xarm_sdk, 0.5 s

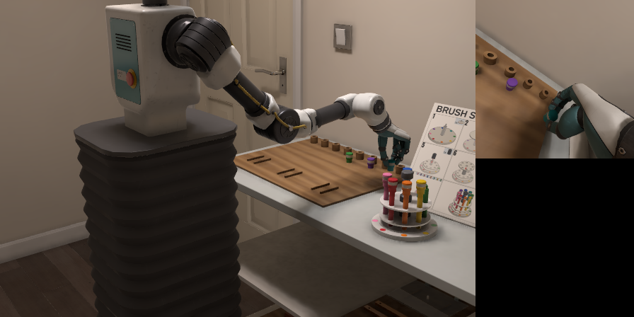R 671 -185 71, 4 -1 -100, 100 -7 4, 18, tips 15 29 124, 24 61 126, 6 62 126, -10 40 66, -22 39 59. Base. Camera -726 -1359 691, 54 78 -32, 81 -58 -3
arm.set_servo_cartesian([670.9, -184.8, 70.6, 177.8, 0.2, 85.8])
arm.set_gripper_position(158)
arm.move_thumb(15.0, 28.6, 124.5)
arm.move_index(23.6, 61.1, 125.5)
arm.move_middle(6.4, 61.7, 125.6)
arm.move_ring(-9.7, 40.1, 65.6)
arm.move_little(-21.6, 38.9, 59.2)
base.move(0.0, 0.0, 0.0)

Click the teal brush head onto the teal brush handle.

arm.set_servo_cartesian([592.0, -250.2, 118.5, 177.8, 0.3, 96.7])
arm.set_gripper_position(4)
arm.move_thumb(17.6, 52.3, 117.1)
arm.move_index(22.2, 50.5, 121.4)
arm.move_middle(5.8, 50.1, 120.4)
arm.move_ring(-9.7, 40.2, 60.3)
arm.move_little(-21.1, 39.7, 54.9)
base.move(-0.1, 0.0, 0.0)
